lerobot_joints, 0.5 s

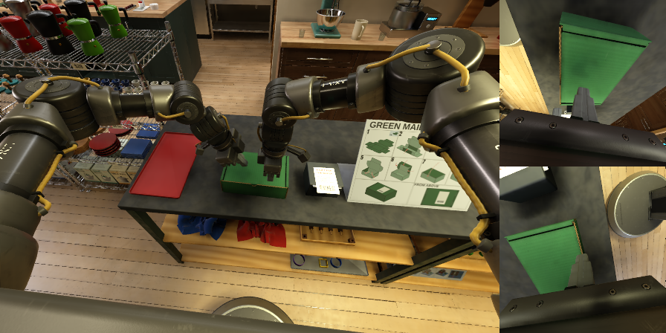R joints 102 -1 -118 86 -63 13 90, 527 -22 133, 0 0 -100, -100 4 0, 0. L joints 88 26 -99 96 -52 -3 63, 575 73 139, 17 -43 -89, 98 -4 21, 0. Torso joints 765. Base. Camera 127 8 656, 64 6 -77, 10 -100 0
{"right_j1.pos": 101.7, "right_j2.pos": -1.1, "right_j3.pos": -117.8, "right_j4.pos": 85.8, "right_j5.pos": -62.7, "right_j6.pos": 13.5, "right_j7.pos": 89.6, "right_grip.pos": 0, "left_j1.pos": 88.1, "left_j2.pos": 26.4, "left_j3.pos": -99.2, "left_j4.pos": 95.8, "left_j5.pos": -52.5, "left_j6.pos": -2.5, "left_j7.pos": 62.8, "left_grip.pos": 0, "t1.pos": 764.5, "forward.pos": 0.0, "left.pos": 0.0, "turn_left.pos": 0.0}

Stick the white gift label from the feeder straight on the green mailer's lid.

{"right_j1.pos": 100.1, "right_j2.pos": 25.9, "right_j3.pos": -117.2, "right_j4.pos": 128.5, "right_j5.pos": -56.0, "right_j6.pos": -35.0, "right_j7.pos": 89.8, "right_grip.pos": 33, "left_j1.pos": 88.9, "left_j2.pos": 19.8, "left_j3.pos": -100.7, "left_j4.pos": 74.2, "left_j5.pos": -51.7, "left_j6.pos": 8.0, "left_j7.pos": 52.2, "left_grip.pos": 0, "t1.pos": 764.4, "forward.pos": 0.0, "left.pos": 0.0, "turn_left.pos": 0.0}
